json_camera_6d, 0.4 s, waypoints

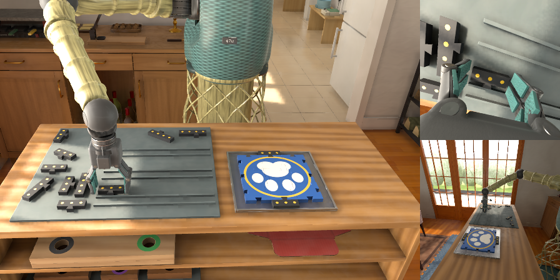R -287 132 1080, -3 85 53, 100 -2 8, 82. Base. Camera 725, 2 -84 -53
{"arm": {"position": [-0.287, 0.132, 1.080], "rotation": [-0.080, -0.531, 0.843, 0.996, -0.019, 0.083], "gripper": 0.082}, "base": [0.000, 0.000, 0.000]}

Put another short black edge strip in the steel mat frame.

{"arm": {"position": [-0.287, 0.132, 1.080], "rotation": [-0.089, -0.531, 0.842, 0.996, -0.024, 0.090], "gripper": 0.063}, "base": [0.000, 0.000, 0.000]}
